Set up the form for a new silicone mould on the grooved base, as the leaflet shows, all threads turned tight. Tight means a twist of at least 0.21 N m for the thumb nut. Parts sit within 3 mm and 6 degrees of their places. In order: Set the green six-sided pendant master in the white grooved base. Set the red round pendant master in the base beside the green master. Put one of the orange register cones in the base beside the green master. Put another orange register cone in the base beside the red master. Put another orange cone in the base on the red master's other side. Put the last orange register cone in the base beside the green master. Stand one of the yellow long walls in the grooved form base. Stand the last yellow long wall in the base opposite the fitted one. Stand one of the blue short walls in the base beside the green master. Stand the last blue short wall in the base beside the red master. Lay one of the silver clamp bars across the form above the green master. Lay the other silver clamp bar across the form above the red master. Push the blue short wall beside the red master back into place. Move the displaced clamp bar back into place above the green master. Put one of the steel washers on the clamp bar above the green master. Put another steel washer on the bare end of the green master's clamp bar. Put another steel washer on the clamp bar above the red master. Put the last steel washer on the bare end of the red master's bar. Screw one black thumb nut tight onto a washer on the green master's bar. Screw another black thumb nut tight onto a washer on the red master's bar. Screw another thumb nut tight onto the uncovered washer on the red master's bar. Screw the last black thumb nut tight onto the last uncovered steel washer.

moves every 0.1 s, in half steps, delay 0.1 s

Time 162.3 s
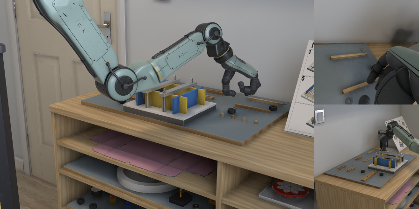C518 R574608613500599513600499507016t522532629i523580630m508553590r487548580e475581556

Re512532508
Re514530509
Re514530509
Re514530509
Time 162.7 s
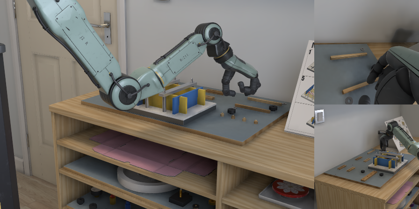C518 R574608613500599513600499507016t522532629i523580630m508553590r487548580e478589557

Re514528509
R500502500e513522506
Re511518506
Re509516505
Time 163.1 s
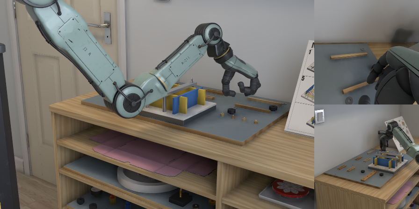C518 R574608613500599513600499507016t522532629i523580630m508553590r487548580e480594559

Re509514505
Re507512504
hold
Re504506501
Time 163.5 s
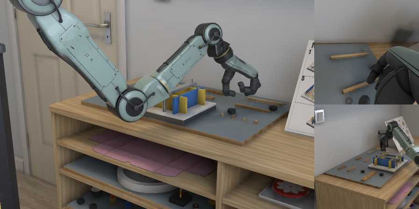C518 R574608613500599513600499507016t522532629i523580630m508553590r487548580e481597560

hold
hold
hold
hold
R511474506502504501500
